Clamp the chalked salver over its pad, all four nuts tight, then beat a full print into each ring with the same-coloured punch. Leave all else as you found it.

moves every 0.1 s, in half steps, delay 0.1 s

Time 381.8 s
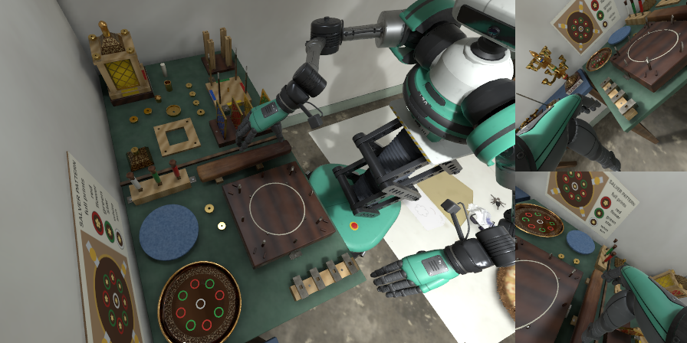C560 R516651361499600500404499471096t515488623i521606624m504606625r487607622l472604602e564622449 L603667280500600500596500528096t515512623i521394624m504394625r487393622l472396602e695663302

hold
Lm500502500
Li498500500m500519499r500511501l500502501
Li496500500m500544485r500542494l502524507
Li495500500m502556462r502564467l506554496
Li496500500m502543456r503553448l507562468
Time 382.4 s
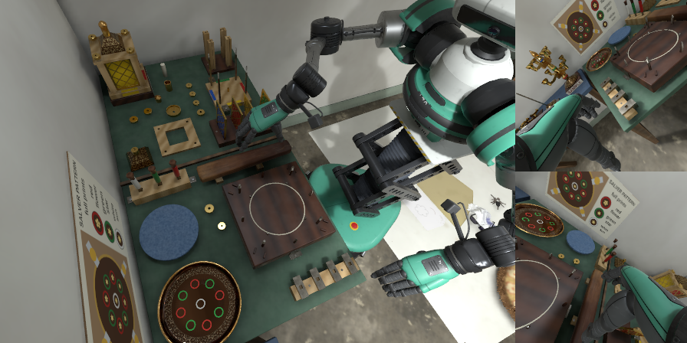C560 R516651361499600500404499471096t515488623i521606624m504606625r487607622l472604602e564622449 L603667280500600500596500528087t515512623i518395624m504426618r487420621l473409608e695663302

Lm502519467r502525452l504540454
Lm501505486
Lm500502493l501500485
Lm500500495r500500498l501500497
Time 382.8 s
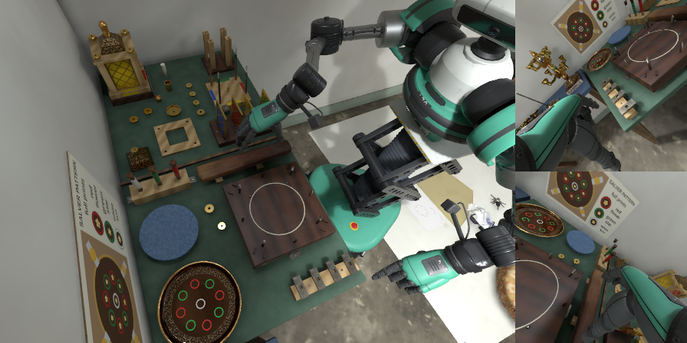C560 R516651361499600500404499471096t515488623i521606624m504606625r487607622l472604602e564622449 L603667280500600500596500528072t515512623i515395624m506456579r490460568l478461564e695663302

Rt507504501i500503499m500501500 Lr500500499l501500498
Rt537527501i501509496m500509499r500504499
Rt558557487i503525486m500522495r499513495l497504497 Ll500500498
Rt552583467i505531479m500539482r497528485l494509493 Ll500500498
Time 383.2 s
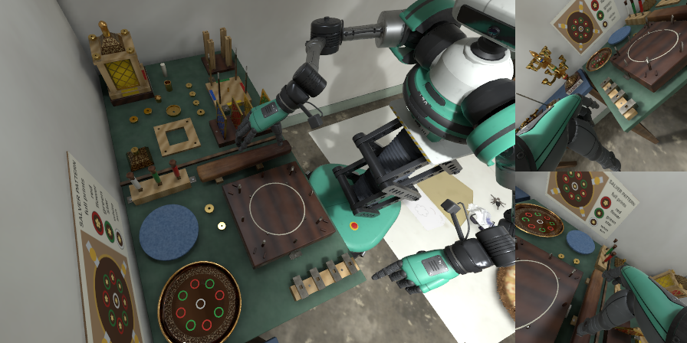C560 R516651361499600500404499471096t526494625i521608623m504608625r487607621l472604602e564622449 L603667280500600500596500528072t515512623i515395624m506456574r490460566l479461562e695663302

Rt513589453i505531475m500536479r495531480l490516486
Rt487564462l491516485
Ri501503496m501507493r498509492l494508492
Rt489510495i500499501m501499501r500503497l497503497
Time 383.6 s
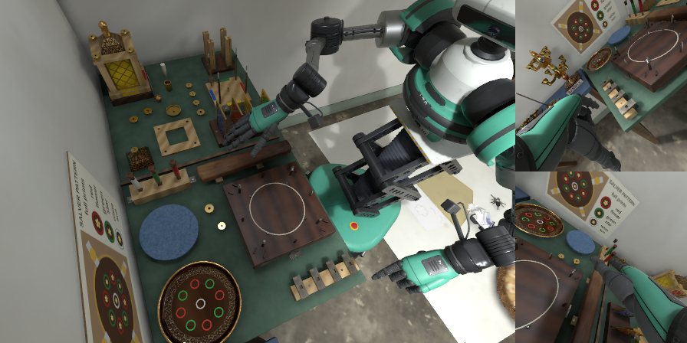C560 R516651361499600500404499471041t572591581i527642599m504650605r483640603l464616593e564622449 L603667280500600500596500528072t515512623i515395624m506456574r490460566l478461560e695663302

Rt493498506i501490510m500473517r501489509l499499500
Rt490489513i502482514m500417515r503441520l502475513
Rt482483516i503476516m501394474r506401493l511433505
Rt476481512i502482511m501419446r506411452l516422472
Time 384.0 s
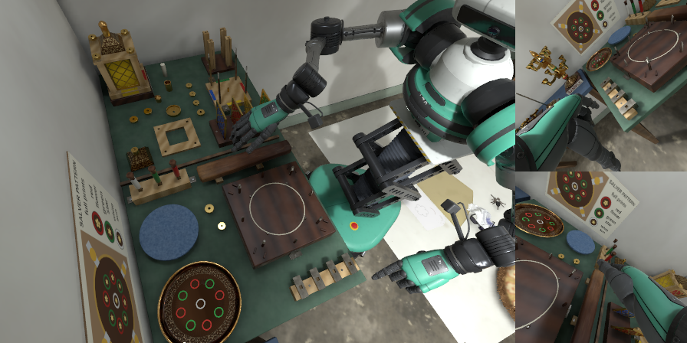C560 R517651361499600500404499471002t554594586i528626613m504596626r485607620l463605601e564622449 L603667280500600500596500528072t515512623i515395624m506456574r490460566l478461560e695663302

Rt481490506r504453439l513446453
Rt490493502i500498500l507483458
Rt498498500i500501499m500500493l503500484
Rt500497500i500500499m500501495r500500496l501501494
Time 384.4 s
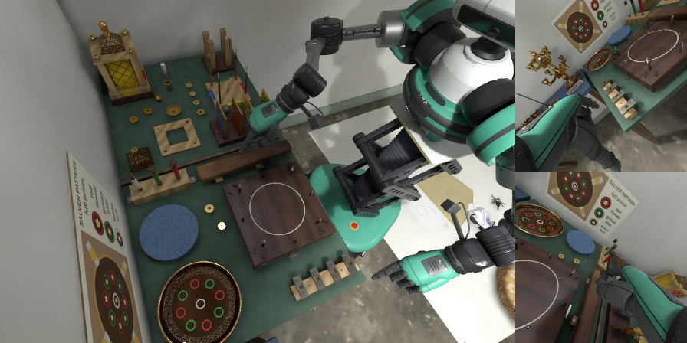C560 R517651361499600500404499471000t533581595i529609623m505539570r490537562l478536562e564622449 L603667280500600500596500528072t515512623i515395624m506456574r490460566l478461560e695663302

R500506500i501503498m500501495l500501497e496490505 L500506500
R500522500i501503498m500501497l500500498e488482511 L500520500e497522503
R498534499l500500498e483484514 L500534500e493538502
R498534499i500504498l500500499e484490512 L500532500e491542501
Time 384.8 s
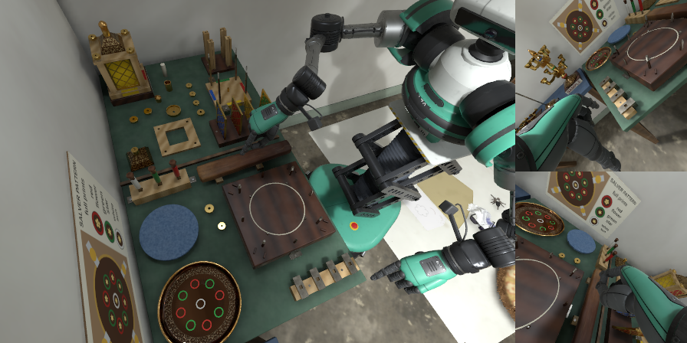C560 R517654361499600501404499471000t533578595i529606624m505540564r490537558l478537555e564621450 L603670280500600500596500528072t515512623i515395624m506456574r490460566l478461560e695665302

R500512500e491484508 L500516500e493528502
Re498480506
hold
R504498501
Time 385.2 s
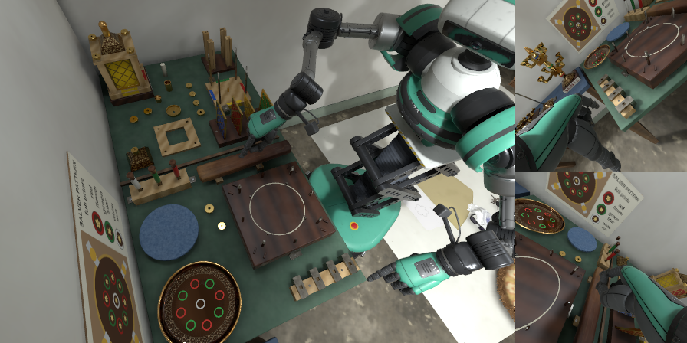C560 R516657361499600501404499471000t533578595i528606624m505540564r490537558l478537554e561618451 L603673280500600500596500528072t515512623i515395624m506456574r490460566l478461560e694671303

hold
L498500499
B502498503
B507494510
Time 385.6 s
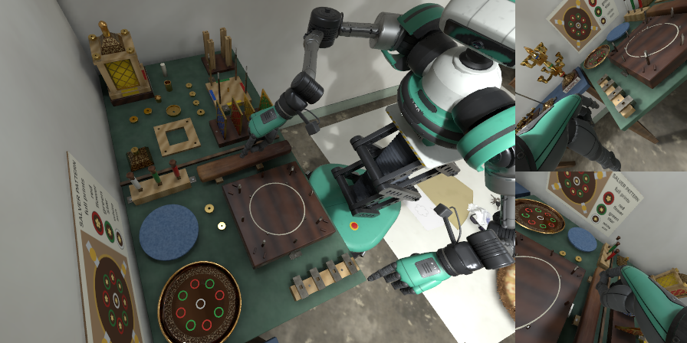C560 R516657361499600501404499471000t533578595i528606624m505540564r490537558l478537554e561617452 L603673280500600500596500528072t515512623i515395624m506456574r490460566l478461560e694671303

B514487521
B522481532
B528475541
B534470549
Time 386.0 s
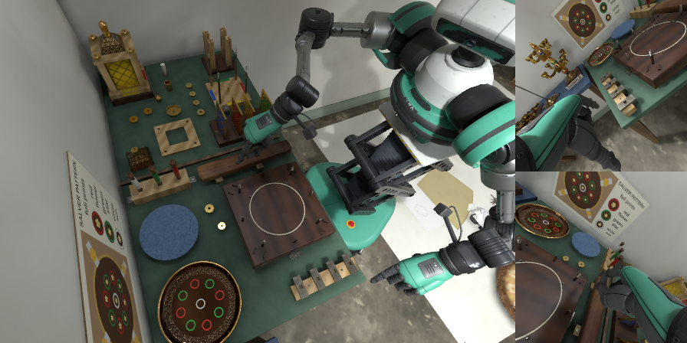C560 R512656355499600501406499465000t533578595i528606624m505540564r490537558l478537554e553617449 L604672280499600500594501534072t515512623i515395624m506456574r490460566l478461560e693671307

B538467555
B542465560
B543464563
B544463564
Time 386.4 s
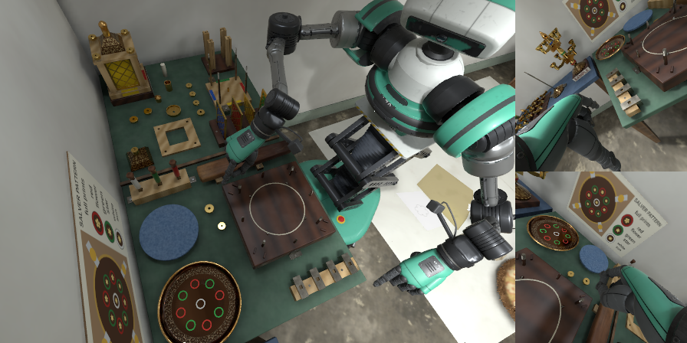C560 R503656342499600500412499452000t533578595i528606624m505540564r490537558l478537554e529617439 L604672280500600500588501547072t515512623i515395624m506456574r490460566l478461560e689671320

B543464562
B540466557
B536470552
B531474545
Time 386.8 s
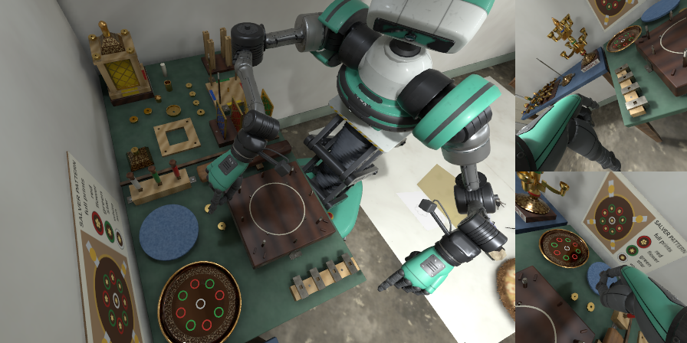C560 R494657320499600500423500436000t533578595i528606624m505540564r490537558l478537554e503617423 L605673279500600500578500563072t515512623i515395624m506456574r490460566l478461560e682671334

B525478537
B517484526
B510490515
hold
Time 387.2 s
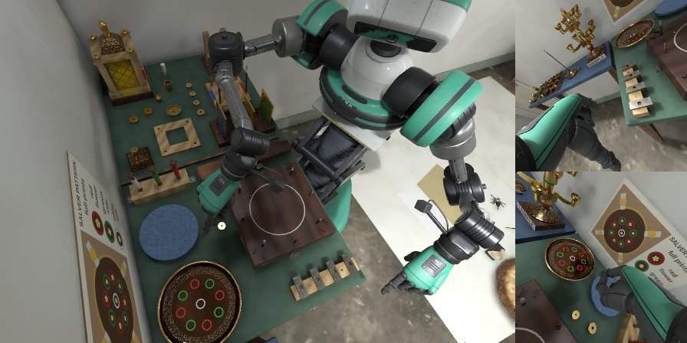C560 R491657309499600500430500429000t533578595i528606624m505540564r490537558l478537554e489617410 L606673279500600500571500570072t515512623i515395624m506456574r490460566l478461560e676671342

hold
hold
hold
hold
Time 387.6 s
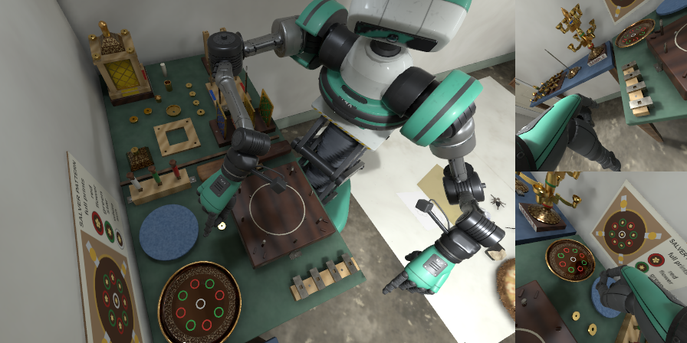C560 R492656309499600500430499429000t533578595i528606624m505540564r490537558l478537554e488617409 L607673279500600500571500571072t515512623i515395624m506456574r490460566l478461560e675671342

hold
hold
R506500500499500496500
R511502499497500491500
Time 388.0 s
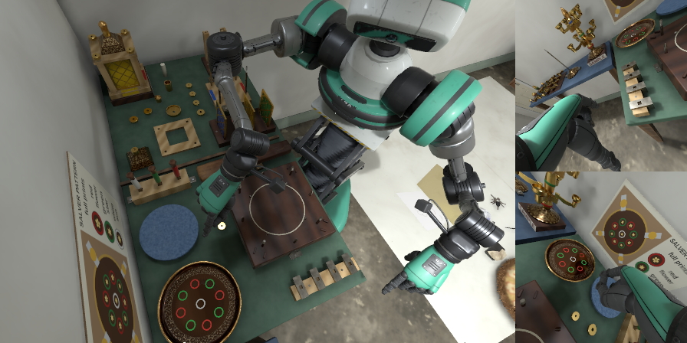C560 R492657309499600500430500429000t533578595i528606624m505540564r490537558l478537554e488617409 L606673279500600500571500571072t515512623i515395624m506456574r490460566l478461560e675671342

R515506499495502484500e496500507
R521506500495504477500e495496509
R530506499493504470500e494496511
R534504498490504465500e493500515
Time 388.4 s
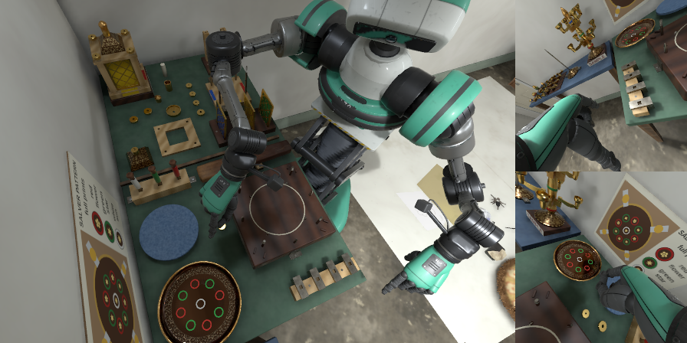C560 R496658308512599497429507430000t533578595i528606624m505540564r490537558l478537554e487617410 L606673279500600500571500571072t515512623i515395624m506456574r490460566l478461560e675671342

R539502498488508458500e492502518
R542496499488510452500e492502518
R547490498488512446500e491500522
R549480497488516439500e490500524
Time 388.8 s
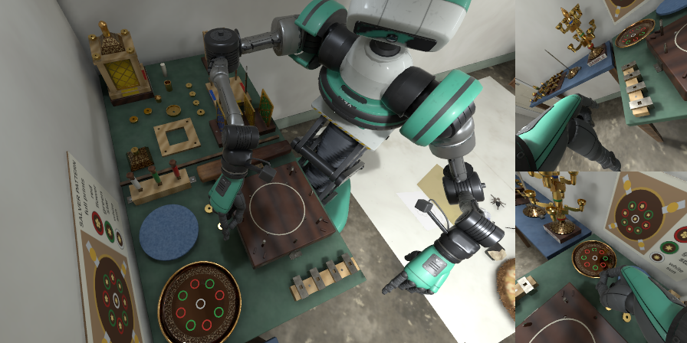C560 R505658308541590488430523433000t533578595i528606624m505540564r490537558l478537554e486618414 L606672279500600500571500571072t515512623i515395624m506456574r490460566l478461560e675670342

R549470497486520433500e490502526
R545458496486524426500e488502530
R537446495487528422500e488502530
R527434494489532417500e490502532
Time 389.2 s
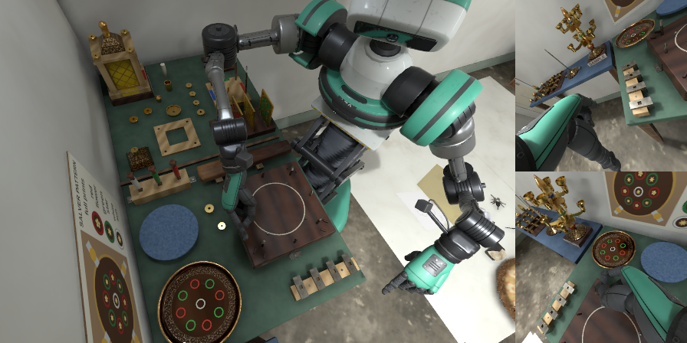C560 R516652306571565474436546438000t533578595i528606624m505540564r490537558l478537554e483618419 L606673279500600500571500571072t515512623i515395624m506456574r490460566l478461560e675670342

R513422492490534413500e490502537
R496414492492538407500e491502535
R477412493493542403500e490504537
R454410492495544398500e492504539
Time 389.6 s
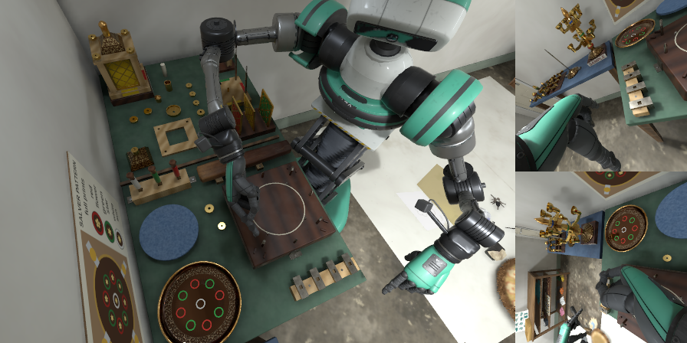C560 R519632304586505448464578449000t533578595i528606624m505540564r490537558l478537554e481618426 L606673279500600500571500571072t515512623i515395624m506456574r490460566l478461560e675670342

R437414488498548392500e494504534
R425422478501552383500e496506520
R427444460505556373500e501508498
R443478442510554371500
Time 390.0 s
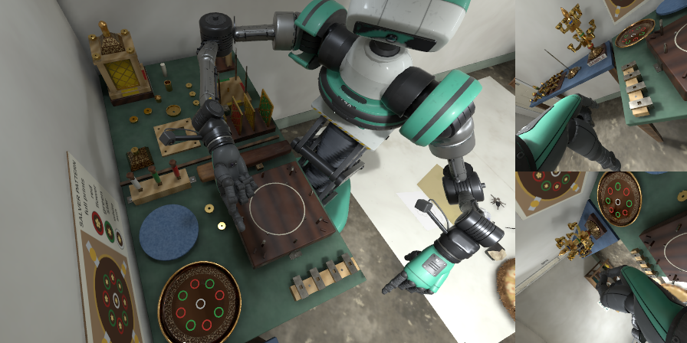C560 R507615300552457426507588453000t533578595i528606624m505540564r490537558l478537554e480618432 L606673279500600500571500571072t515512623i515395624m506456574r490460566l478461560e675671342

R467510433513550374500
R488538433513548378500
R499558443514548385500e520510431
R509578457514550389500e524506432
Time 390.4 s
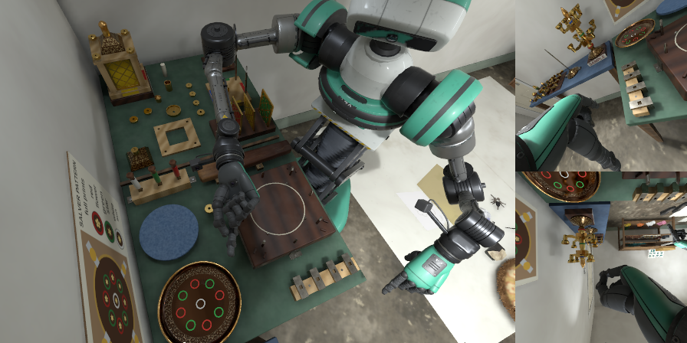C560 R495616285468455416563556446000t533578595i528606624m505540564r490537558l478537554e482620423 L606673279500600500571500571072t515512623i515395624m506456574r490460566l478461560e675670342

R513586473513552393500e526504437
R507588492510556394500e526504443
R481584513507566393500e522500457
R444570539502578394500e512494475
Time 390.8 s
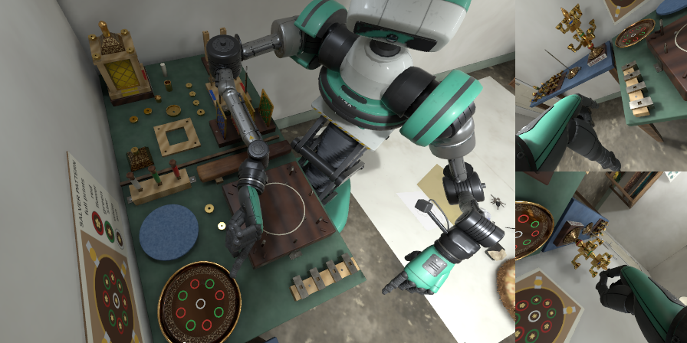C560 R494632281427499432567516427000t533578595i528606624m505540564r490537558l478537554e487621411 L606672279500600500571500571072t515512623i515395624m506456574r490460566l478461560e675670342

R407546563495588396500e501484496
R387528584490596398500e492480512
R388510596486598405500e488476524
R405504600484596413500e487476527
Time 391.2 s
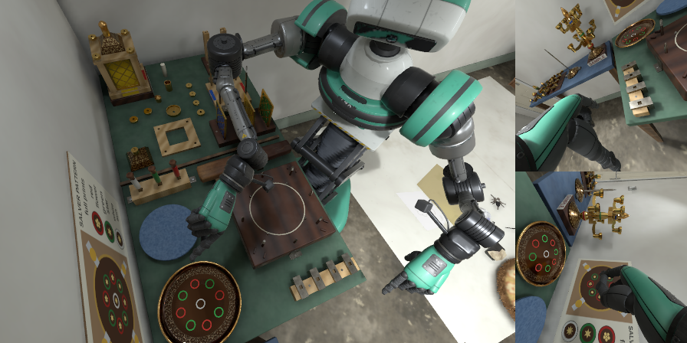C560 R474647297426566485502480402000t533578595i528606624m505540564r490537558l478537554e488619409 L606673279500600500571500571072t515512623i515395624m506456574r490460566l478461560e675671342

R427496598483592421500e487476527
R446494592484586430500e489478528
R461488582486578437500e490480524
R474482574490570444500e493480523
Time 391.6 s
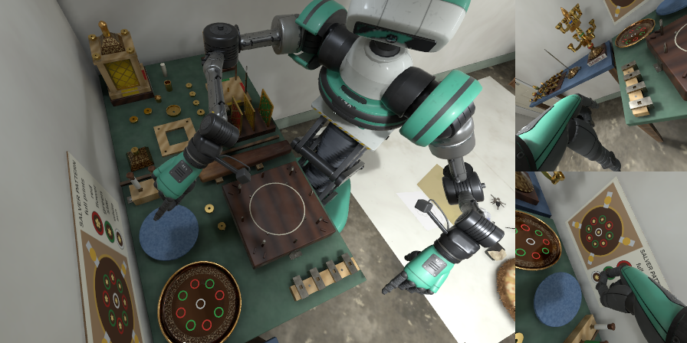C560 R462648317472595509435488425000t533578595i528606624m505540564r490537558l478537554e485615415 L606672279500600500571500571072t515512623i515395624m506456574r490460566l478461560e675671342

R488484565492562451500e494486519
R493480556494554460500e495486517
R496480547496546467500e496488513
R498484539498538472500e496492511
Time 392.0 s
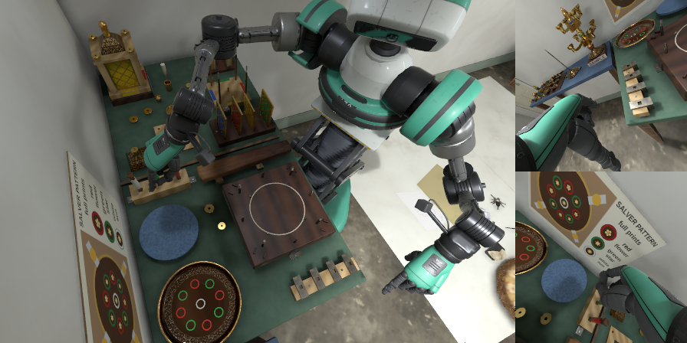C560 R460645330509599508410511458000t533578595i528606624m505540564r490537558l478537554e483612420 L606673279500600500571500571072t515512623i515395624m506456574r490460566l478461560e675670342

R502486528498528479500e498492508
R500490519500520485500
R500492513501512490500
hold
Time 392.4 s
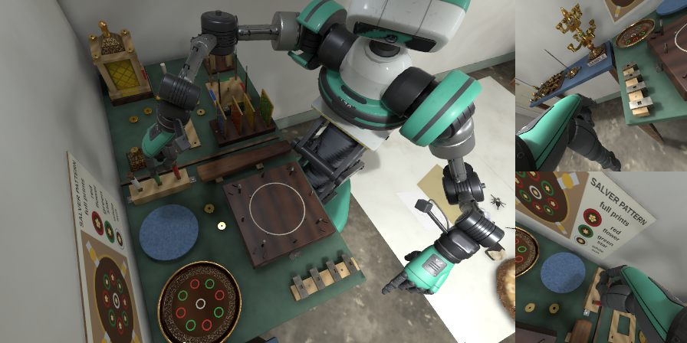C560 R461643335523597504406523475000t533578595i528606624m505540564r490537558l478537554e483610422 L606673279500600500571500571072t515512623i515395624m506456574r490460566l478461560e675671342

hold
hold
R498500499 L482500503502498501500t500498501i500501501
R496502499 L460500506501498503500
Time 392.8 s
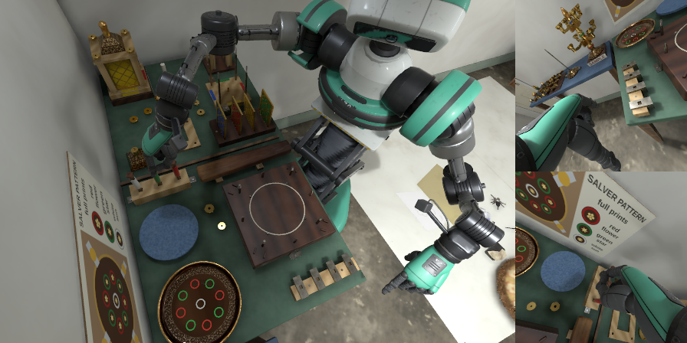C560 R461642335525597504406525477000t533578595i528606624m505540564r490537558l478537554e483610422 L606673279500600500571500571072t515512623i515395624m506456574r490460566l478461560e675671342

R493508496 L438498510503496505500
R489512494500502500500 L423498511505496506500
R485514493 L406498512505494506500
R482518490 L396500515504492508500
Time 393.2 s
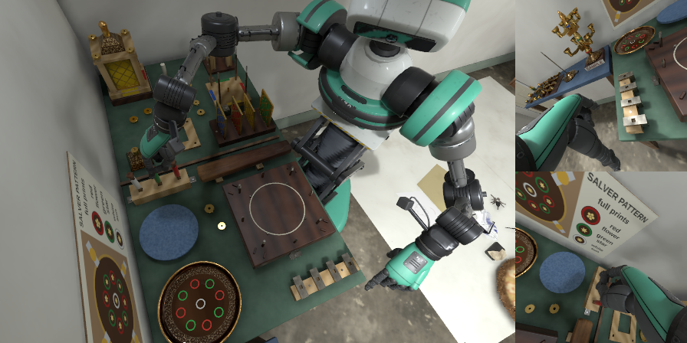C560 R459644334525597504406525478000t533578595i528606624m505540564r490537558l478537554e483611421 L593673281497600502569500572069t515510624i515398625m506456574r490460566l478461560e672670336

R479524487499502502500 L390500515505492510500
R477528486 L390500515505492510500e430504450
R473530487500504500500 L390498515506494508500e417510459
R473530485 L389498519506494508500
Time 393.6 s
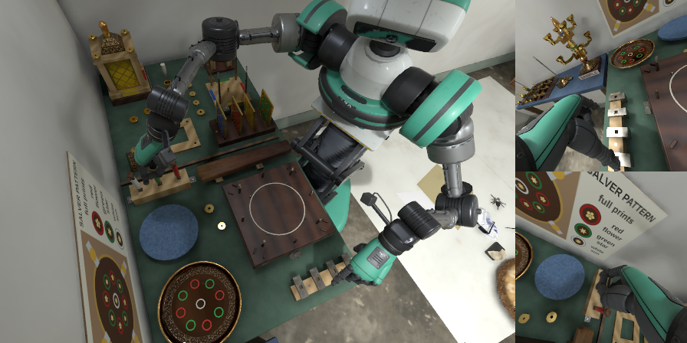C560 R455649332525597504406525479000t533578595i528606624m505540564r490537558l478537554e484612419 L570673284491599506565501576069t515510624i515398625m506456574r490460566l478461560e662668324

R475532486500504500500 L387500519507494511500
R477536486 L387502519507492511500
R478538489499504502500 L390500517505492510500
R482538490 L390500517505494510500
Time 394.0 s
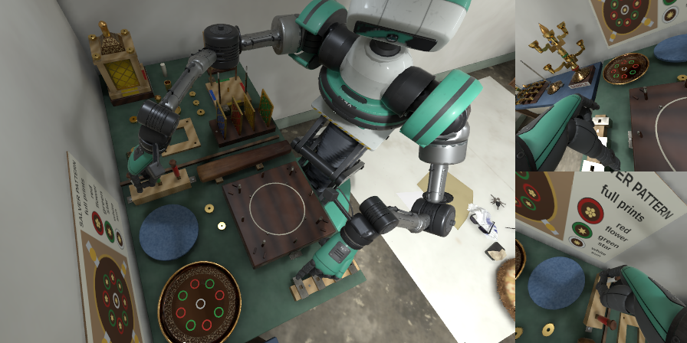C560 R450656329525597503405525481000t533578595i528606624m505540564r490537558l478537554e486614414 L547673288485598510561501579069t515510624i515398625m506456574r490460566l478461560e643671318

R485540493 L389500519505494510500
R487542494 L389500519505492510500
R490544493498502499500 L389500519506492508500
R491544495 L387500519506494508500
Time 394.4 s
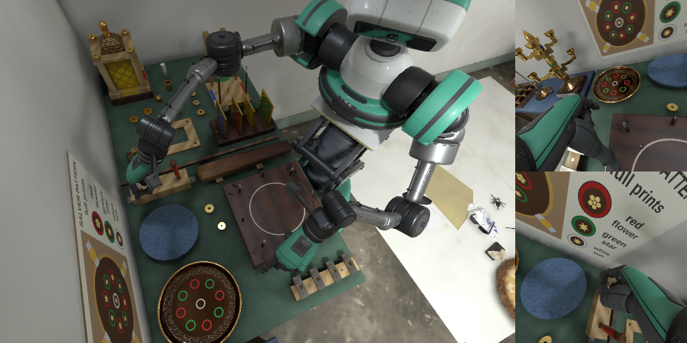C560 R447663327525597503405525482000t533578595i528606624m505540564r490537558l478537554e487618411 L528673291480597512558502582069t515510624i515398625m506456574r490460566l478461560e623671318

R492542498 L387500519505494510500
R496544499 L389502519507494511500
R496542499 L391508520507492511500e430466503
R498542499 L391516518505492510500e441452488
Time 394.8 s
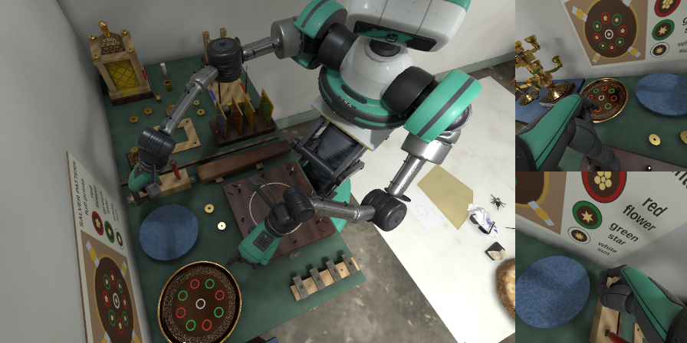C560 R445674326525597502405525482000t533578595i528606624m505540564r490537558l478537554e488622410 L502673295473595516553500585069t515510624i515398625m506456574r490460566l478461560e605668321

R499536497 L396530515505492510500e447448487
R499530497 L401542515506494508500e443462509
R496522499e504502495 L409552515506494508500e440476529
R497518501 L419556516504494508500e442484538
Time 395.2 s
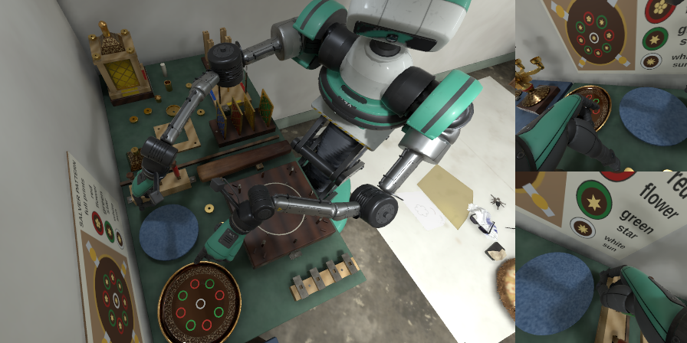C560 R445680326525597502405525482000t533578595i528606624m505540564r490537558l478537554e488625409 L483678297468593518550500587069t515510624i515398625m506456574r490460566l478461560e593658319

R498510499 L439544512502496507500
R500508500 L462530509503498505500
L482514505
hold
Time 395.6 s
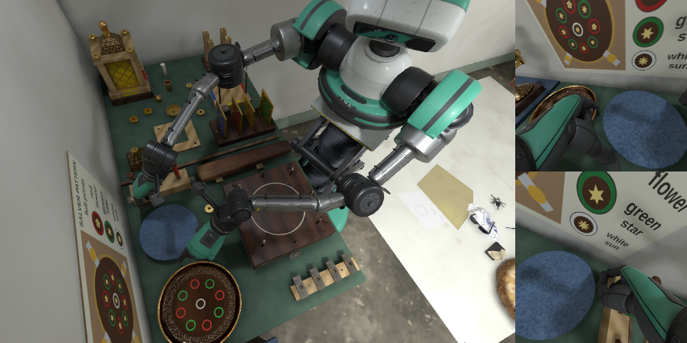C560 R444684326525597502405525482000t533578595i528606624m505540564r490537558l478537554e489626409 L470688299464591520547499588069t515510624i515398625m506456574r490460566l478461560e583655325

hold
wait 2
R503512499 L499512502
R503524497 L497524501
R504538493502502501500 L497536501
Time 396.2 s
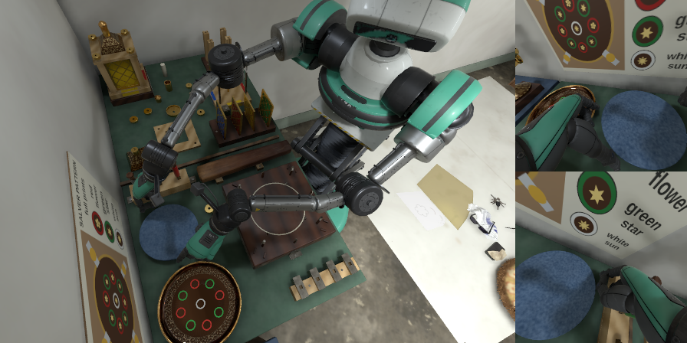C560 R444684325525597502405525482000t533578595i528606624m505540564r490537558l478537554e489626408 L469689300464591520547500588069t515510624i515398625m506456574r490460566l478461560e583655326

R505540491 L496536501e499500504
R509528492 L492526506e494492500
R513512492 L487508507e489484501
R517502493i501503498 L484500510e486484504
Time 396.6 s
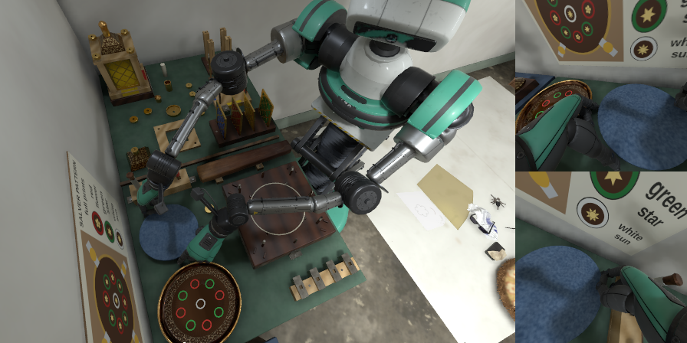C560 R445691324525597503405525484000t533578595i528606624m505540564r490537558l478537554e491629406 L468696300464591520547499588069t515510624i515398625m506456574r490460566l478461560e582655327

R518500491i501503498 L484498510e484482503
R518500489i502502498 L484498512e484484503
R521500486i504501498 L481496513499500502500e486484506
Ri504500498 Lt505498501
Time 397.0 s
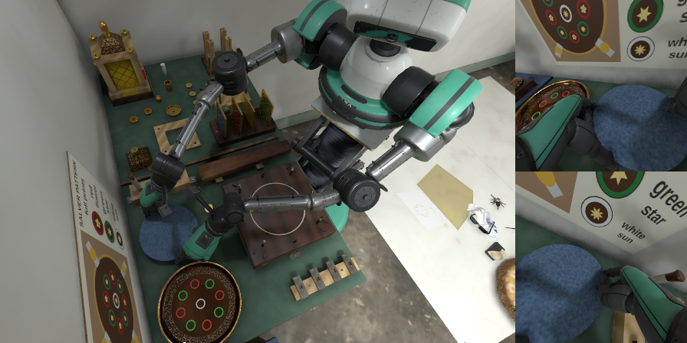C560 R447692323524597502404524485000t533578595i525611622m505540564r490537558l478537554e491629405 L466696301464591520547499588072t511512623i513395624m506456574r490460566l478461560e579652327

Ri505499498 Li504501501
Ri505492500 Lt507496502i505502502
R511498493498494499500i506495499 L493498510500502500500t506496502i506503502
Ri506491502 L495496509i506505502
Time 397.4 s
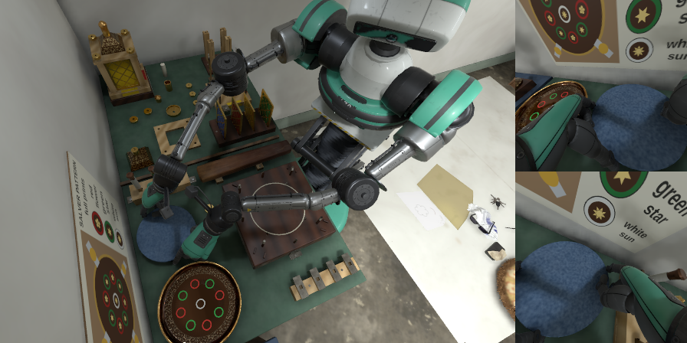C560 R448692322524597502404525486000t533578595i524618617m505540564r490537558l478537554e492630405 L465696301463591519546500589073t513512623i512393623m506456574r490460566l478461560e578651328

Lt506497501i506506503
Ri507489505 Li506507503
Ri507488506 Li506507503
R509494492i508487506 L493490510i506509504
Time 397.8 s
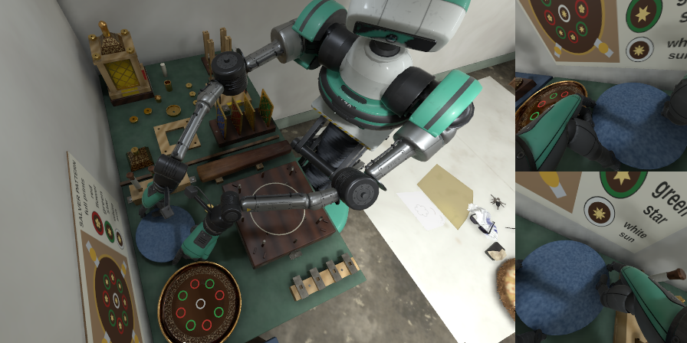C560 R448692322524597502404524485000t533578595i525619615m505540564r490537558l478537554e491630405 L465696301464591519546500589071t516510624i514392623m506456574r490460566l478461560e578650328

R511488493i508486506 L493484510e497490495
R511480491i508486506 L493474510i505509504e499486489
R514472490i508485506 L493468510i505509503e500484487
R512464489i508483506 L492462512i505509503e500480487
